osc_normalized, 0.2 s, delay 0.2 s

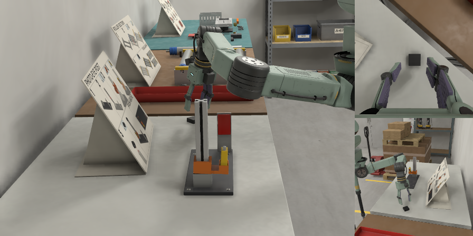R 620 -348 68, 13 -27 -95, -90 -43 0, 61. Base. Camera 991 1460 583, -16 -94 -29, -98 18 -4

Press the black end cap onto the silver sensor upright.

[0.002, -0.010, -0.020, 0.000, 0.000, 0.000, -0.02, 0.000, 0.000, 0.000]
